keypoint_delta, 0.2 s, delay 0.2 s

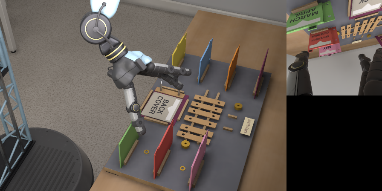R 37 809 853, 60 75 -28, 59 -18 79, 152, tips 0 -93 176, 30 124 158, 0 91 178, -30 124 158. Camera 1002, -1 67 74, 100 1 0

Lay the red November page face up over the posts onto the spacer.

R482522463551452473493504514t500501500i500502499m500499500r500502499
